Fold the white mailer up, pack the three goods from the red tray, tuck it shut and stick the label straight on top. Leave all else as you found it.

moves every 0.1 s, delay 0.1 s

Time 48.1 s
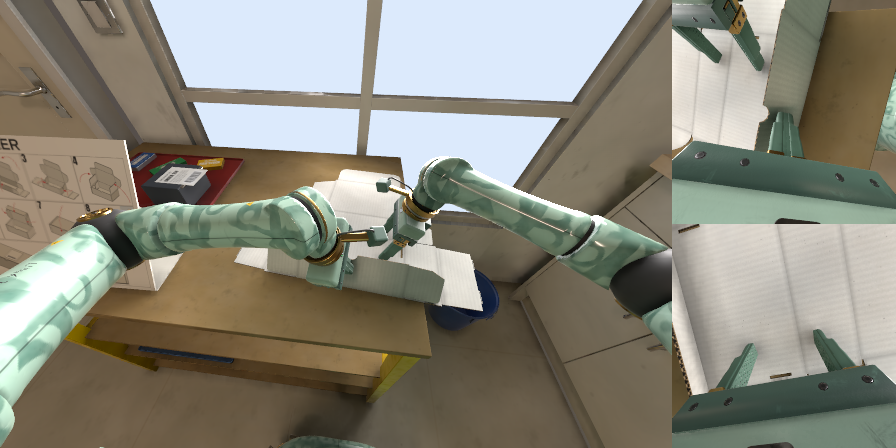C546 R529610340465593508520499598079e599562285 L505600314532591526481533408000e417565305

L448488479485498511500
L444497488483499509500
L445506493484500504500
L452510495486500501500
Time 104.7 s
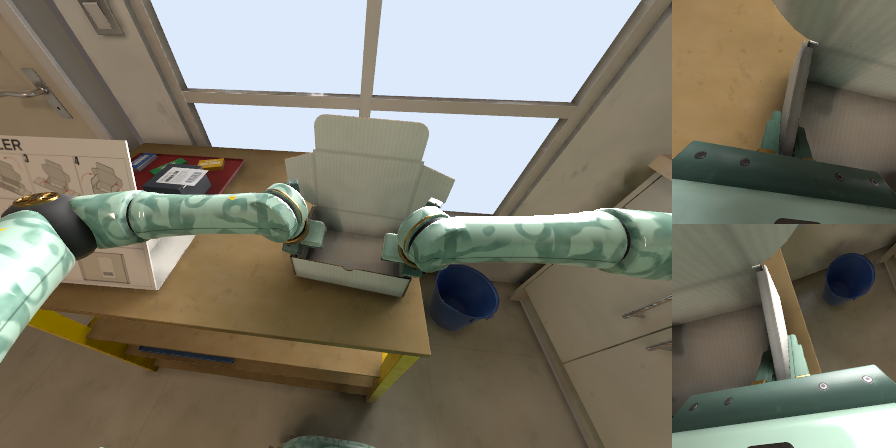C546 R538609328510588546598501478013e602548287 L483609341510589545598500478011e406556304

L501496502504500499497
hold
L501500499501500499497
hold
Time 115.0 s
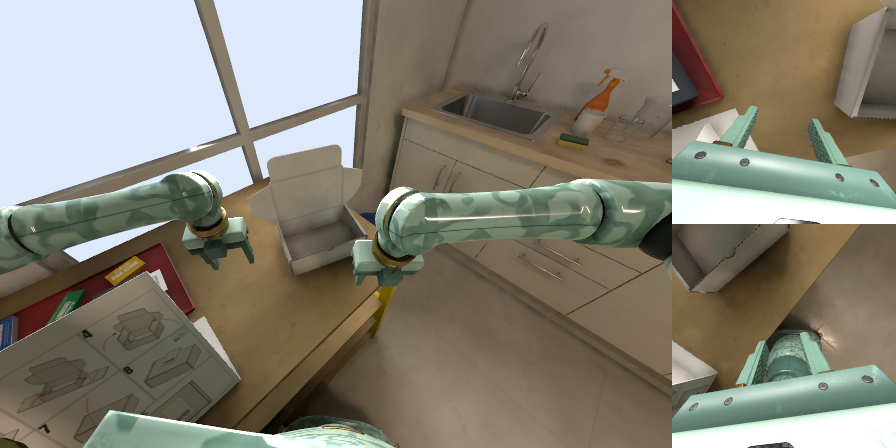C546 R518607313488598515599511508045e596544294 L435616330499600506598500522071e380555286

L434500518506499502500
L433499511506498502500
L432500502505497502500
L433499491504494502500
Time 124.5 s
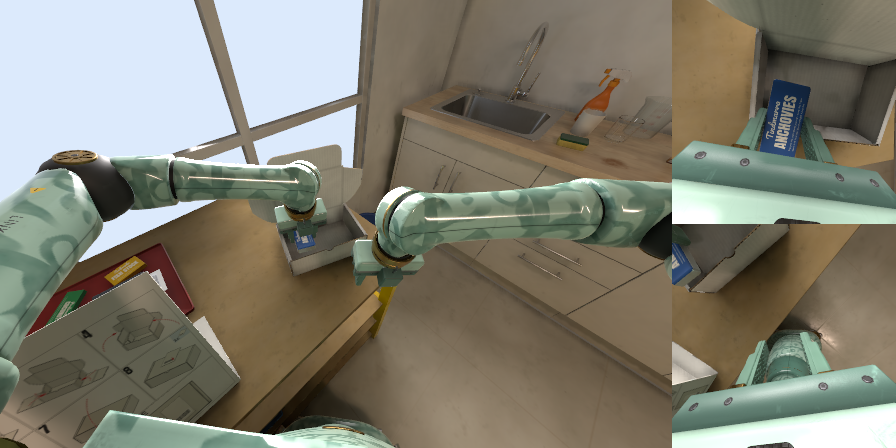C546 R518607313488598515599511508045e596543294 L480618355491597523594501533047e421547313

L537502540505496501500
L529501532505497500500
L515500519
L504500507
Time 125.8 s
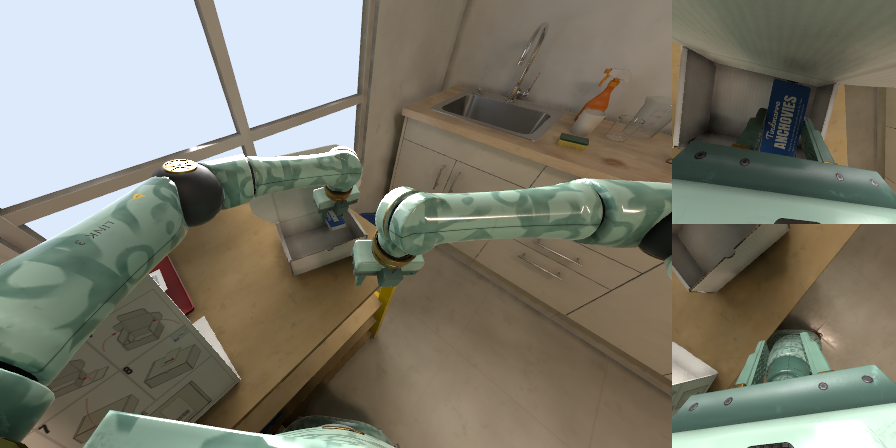C546 R518607313488598515599511508045e596543294 L497619374488595529592500540047e447551315

L500513499
L500529499
L500542500e513521494
L500545500
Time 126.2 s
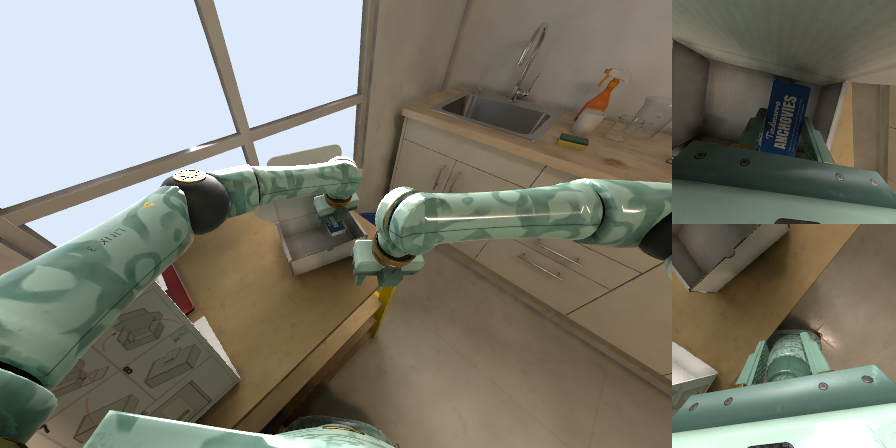C546 R518607313488598515599511508045e596544294 L497627374488595528592500540047e448555314

L500537499
L500526499
L500517500
L500513499500500500512
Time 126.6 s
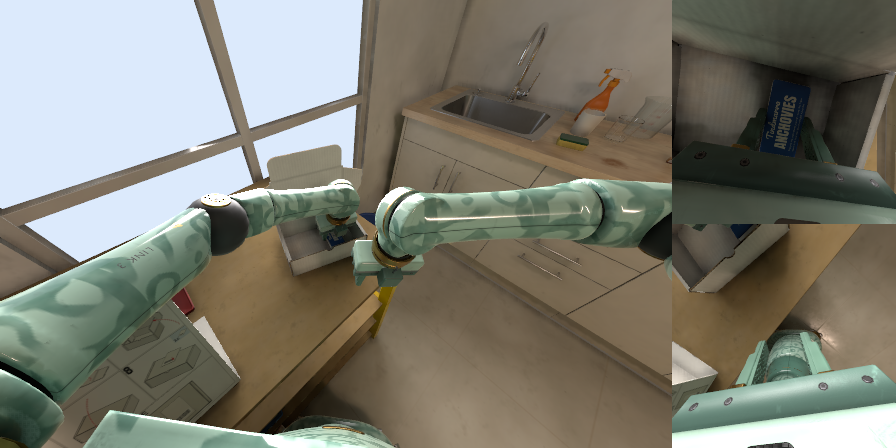C546 R518607313488598515599511508045e596544294 L497642374488595528592500540047e454563311

L500506499
L500502499
hold
hold
hold
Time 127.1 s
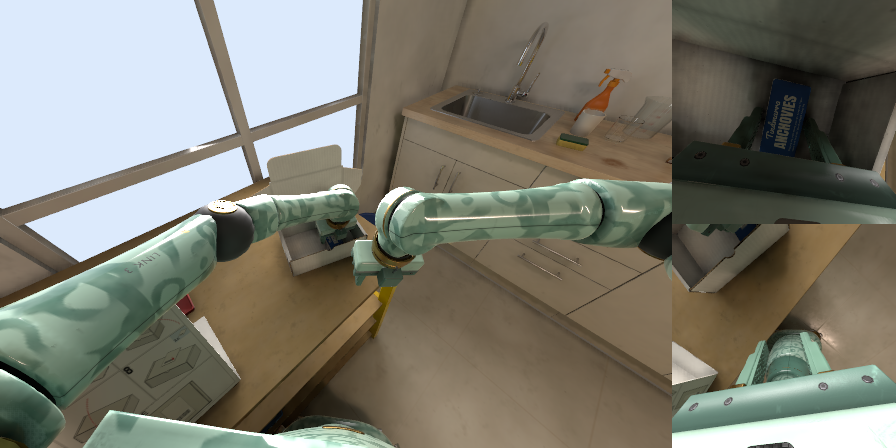C546 R518607313488598515599511508045e596544294 L497645374488595529592500540059e456566310

L500484500
L500468500
L499454499
L496450496e478469511
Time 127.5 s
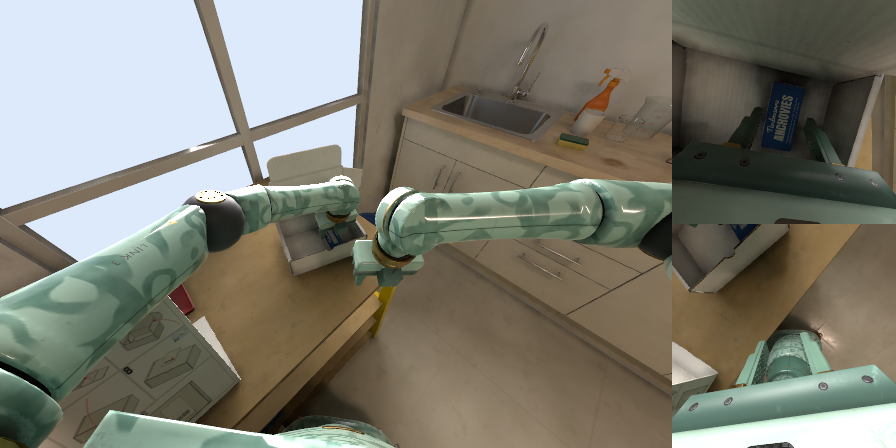C546 R518607313488598515599511508045e596544294 L497636374488595529592500540059e453562312

L486453485497501499500e464468510
L473463472494503499500e449473506
L461478460492505498500e439481500
L455490453491505498500
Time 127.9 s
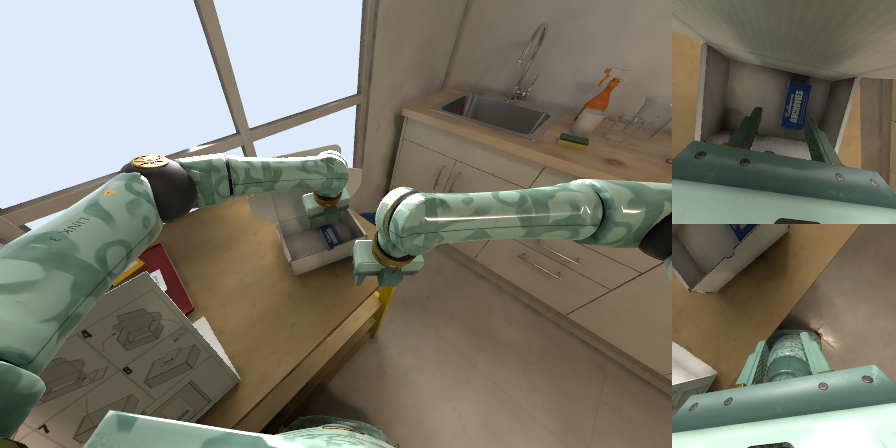C546 R518607313488598515599511508045e596544294 L489619366490596525593500537059e437550315

L453496450490505498500
L453497449490505498500
L452497449490505497500
L451497451490505497500
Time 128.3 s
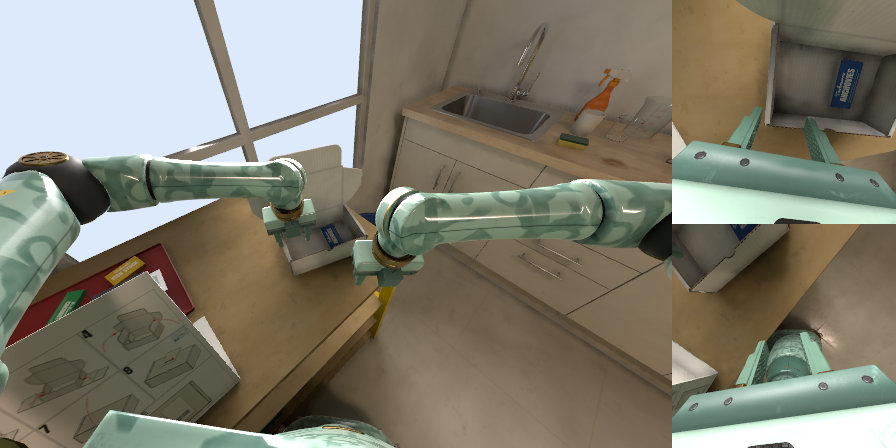C546 R518607313488598515599511508045e596544294 L470617345496599514596500529059e411546310

L447497458490505498500
L442498467491505498508
L438499484494503499500
L435499500497501500506
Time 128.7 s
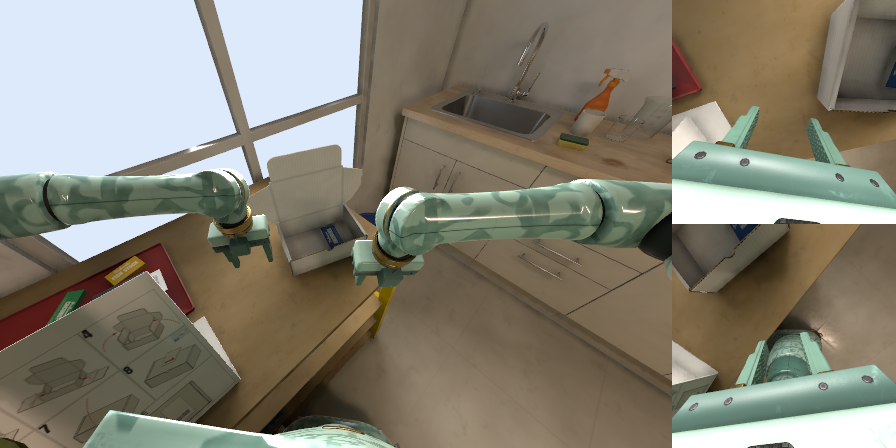C546 R518607313488598515599511508045e596544294 L447616330500600502597499522067e388545296

L435499512498500500500
L436500518499500500507
L436500519
L435500517500501501500
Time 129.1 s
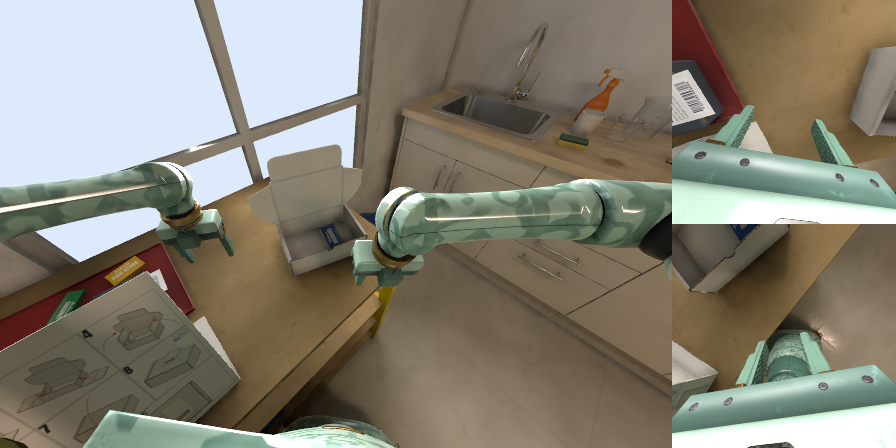C546 R518607313488598515599511508045e596544294 L420616335501600500598499522080e375544282

L435500513500508501500
L434500510500517501500
L433500506501522500500
L433500503501524500500
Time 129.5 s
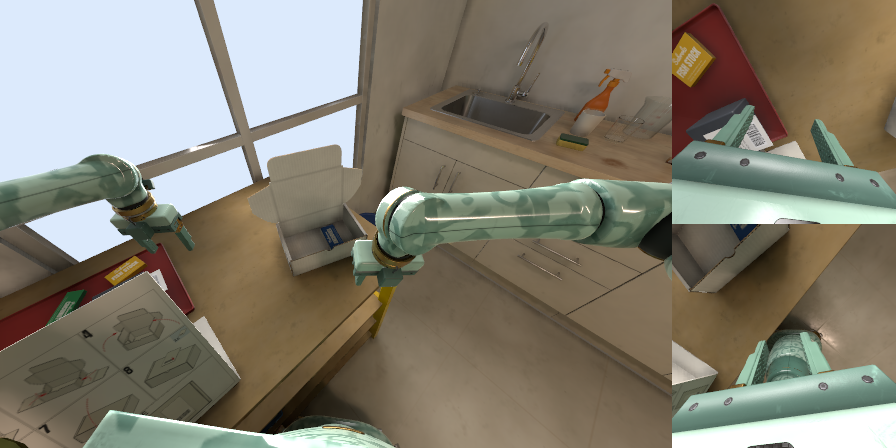C546 R518607313488598515599511508045e596544294 L392616341501600500600499506080e371544274

L433501501501524501500
L433500501501525501500
L433501501500525501500e502501505
L437502501500523501500e506502512
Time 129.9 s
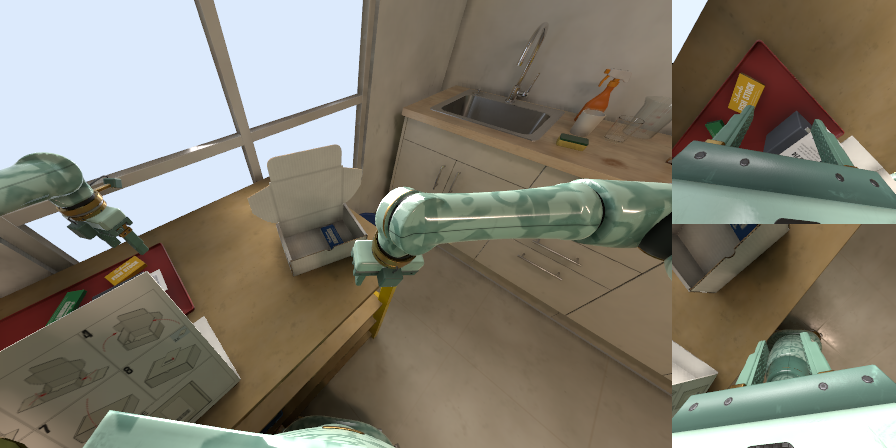C546 R518607313488598515599511508045e596544294 L364616341501600500596499470080e369545270

L454511501501517501500
L473520500501510501500
L489516500
hold
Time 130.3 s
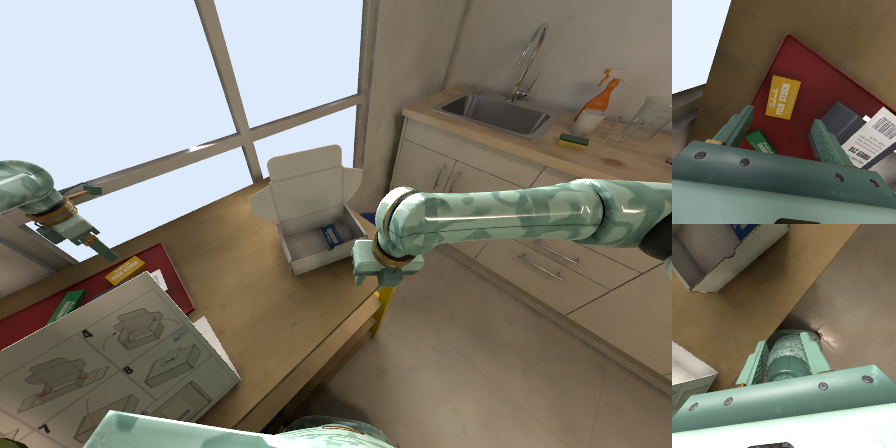C546 R518607313488598515599511508045e596544294 L347622341501600500587499451080e372547276

hold
L500499500500500501500
hold
L500502500500500500496
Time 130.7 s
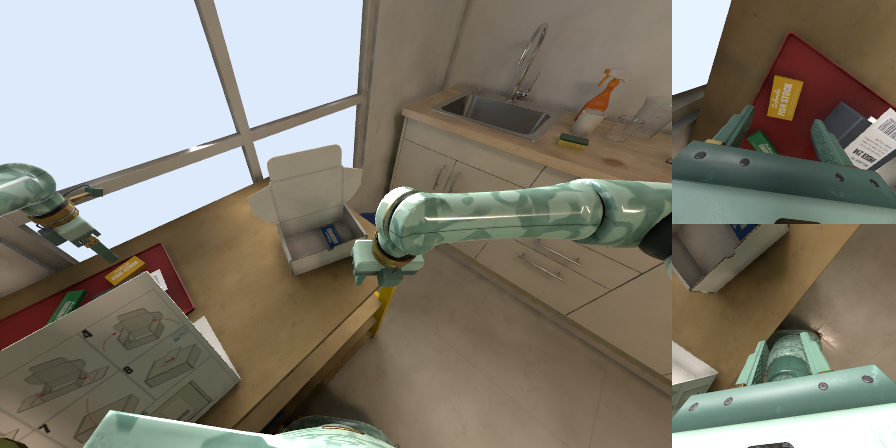C546 R518607313488598515599511508045e596544294 L346622341500600500587500451080e372548276

L499511497
L497523493500500500495
L496533491
L496536492
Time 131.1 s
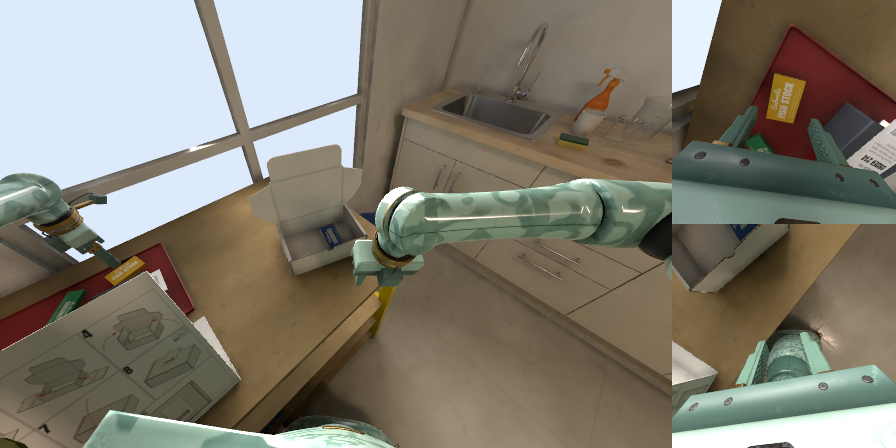C546 R518607313488598515599511508045e596544294 L346629340500600500587500451071e372550276

L498532495
L499524497
L500518499
L500514499
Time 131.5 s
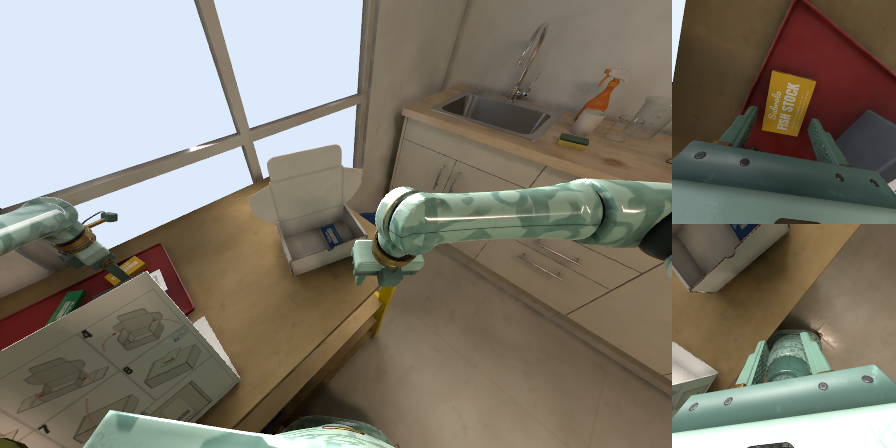C546 R518607313488598515599511508045e596544294 L345642338500600500587500451071e375557279

L500508500
hold
hold
L500499499500499500478
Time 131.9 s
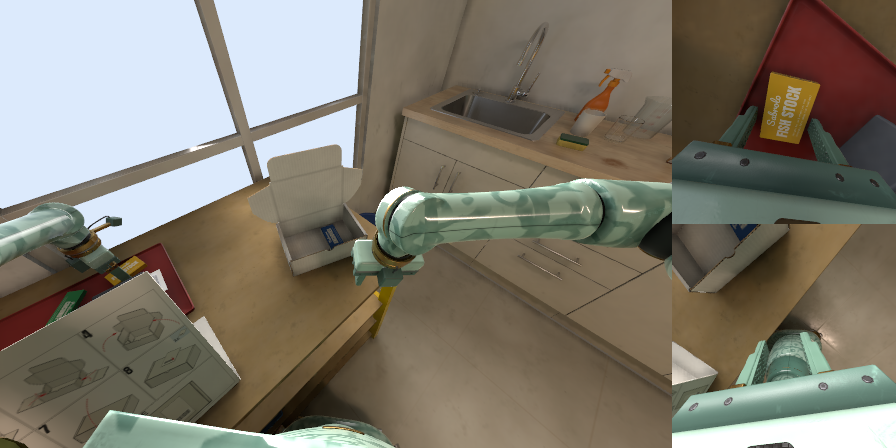C546 R518607313488598515599511508045e596544294 L345645338500600500587500451071e377560281

hold
L500499499500500500500
hold
hold
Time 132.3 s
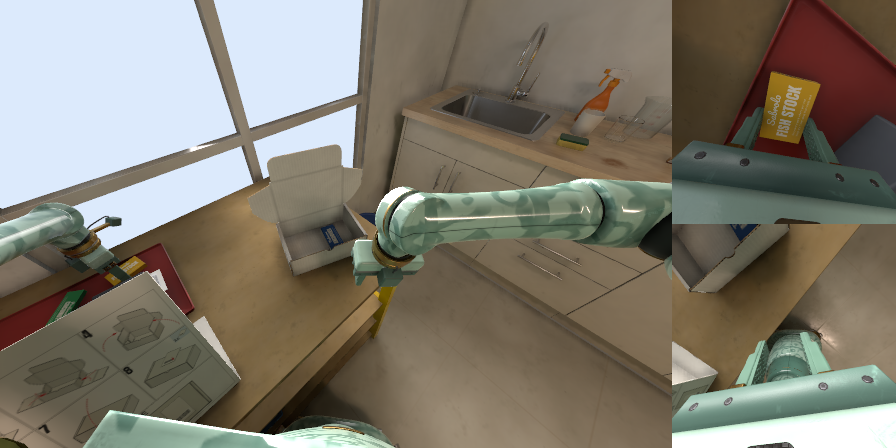C546 R518607313488598515599511508045e596544294 L345645338500600500587500451054e377559280

L500499500500500500493
L500500500500500500504
hold
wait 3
L500484500
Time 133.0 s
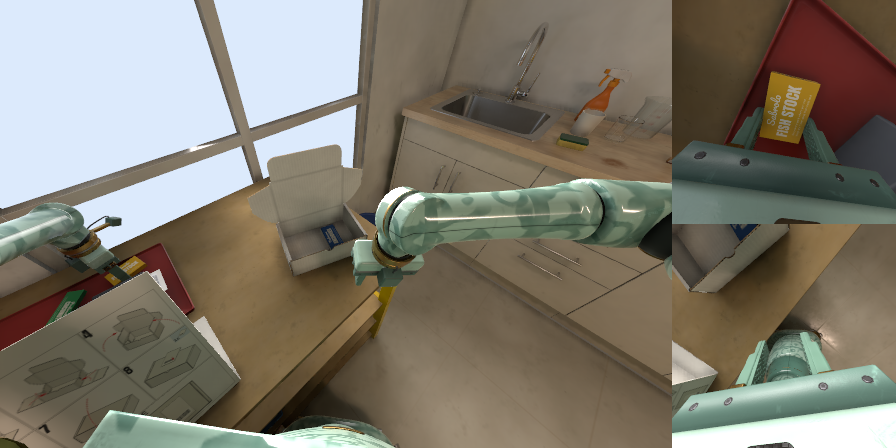C546 R518607313488598515599511508045e596544294 L345645338500600500587500451054e377560281

L500467500
L501452499
L504447499500499500500
L518450500500494500500
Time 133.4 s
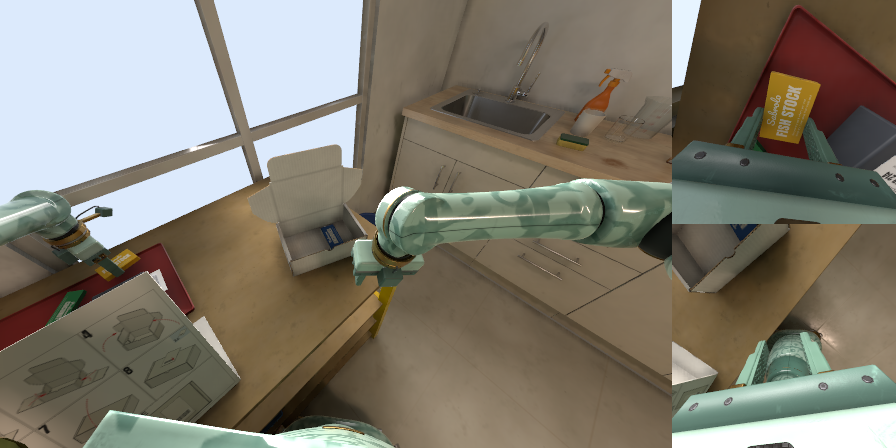C546 R518607313488598515599511508045e596544294 L345633338500600501587500451054e373553276

L536459502500488500500
L554475502499482499500e494486489
L565490502499478499500e498491497
L570498503499476499500
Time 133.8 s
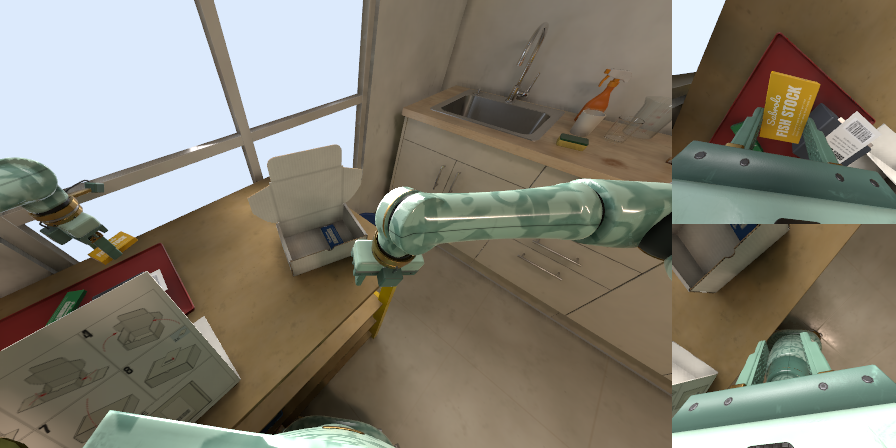C546 R518607313488598515599511508045e596544294 L358617339499600501594501466054e368545268

L571499503500475499500
L571499501500475499500
L571499499500476499500
L571499495499481499500
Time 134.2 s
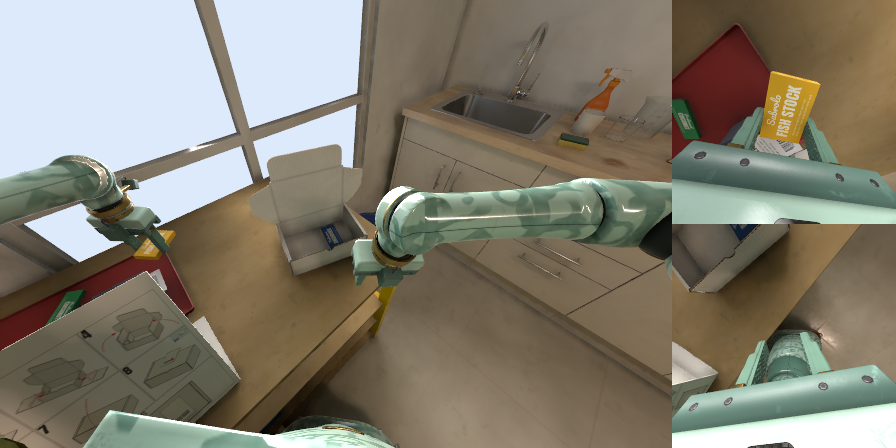C546 R518607312488598515599511508045e596543294 L387616339499600501600501501054e369544271

L570499491499486499500
L569499485
L568499481e515499523
L568499479500500500500e519498527
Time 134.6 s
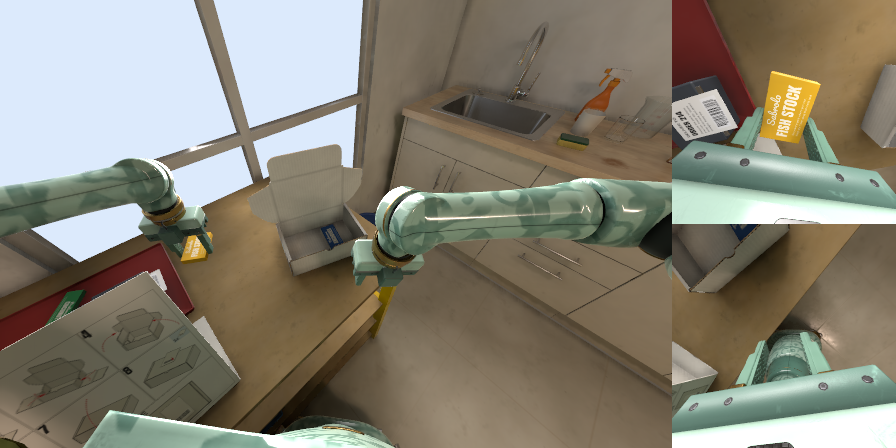C546 R518607312488598515599511508045e596543294 L416616336500600500598500522054e374544279

L568500482500499500500
L567502494500498499500
L565502510500497499500
L559504528500495499500
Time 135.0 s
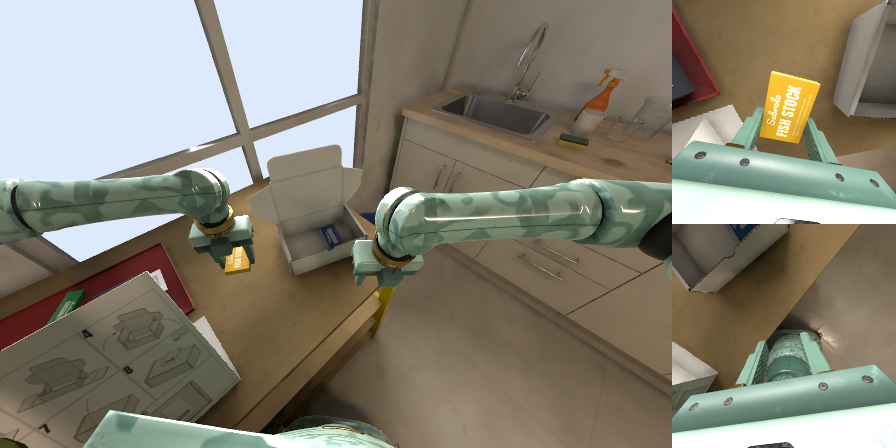C546 R518607313488598515599511508045e596544294 L444616330499600501597500524054e384545293

L553505543500493499500
L547505551500492499500
L543505553501492500500
L537504547502494500500
